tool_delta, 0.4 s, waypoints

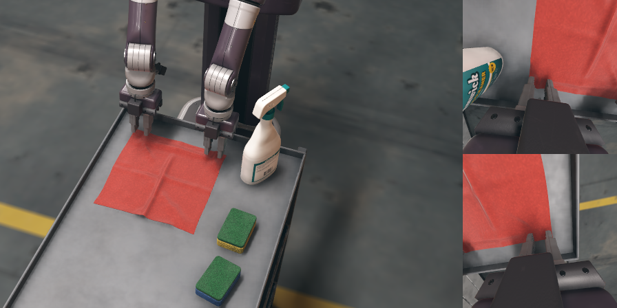R -153 1252 1168, -2 100 -7, -95 0 30, 24. L 36 1253 1103, -2 100 -7, -95 1 32, 24. Camera 2096, 5 75 66, 100 -6 0

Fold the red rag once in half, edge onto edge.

R499499527500500500500 L500501522500501500500
